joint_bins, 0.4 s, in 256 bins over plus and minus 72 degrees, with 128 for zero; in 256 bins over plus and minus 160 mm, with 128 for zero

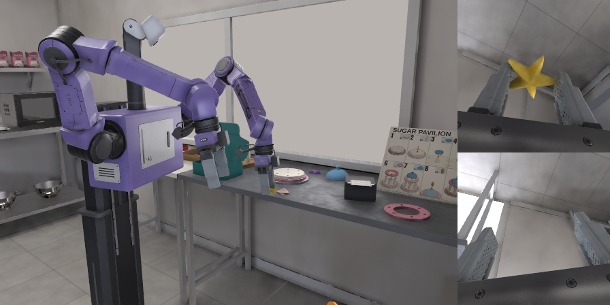R joints 170 27 19 116 -19 -63 38, 467 -215 251, 20 4 -98, -20 98 0, 94. L joints 141 16 32 109 -33 -54 69, 488 126 121, 11 0 -99, -5 100 0, 53. Torso joints 703. Base. Camera 859 -1010 505, -41 89 -21, 91 41 -2

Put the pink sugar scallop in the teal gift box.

128 128 128 128 128 128 128 255 128 128 128 128 128 128 128 132 128 40 126 132
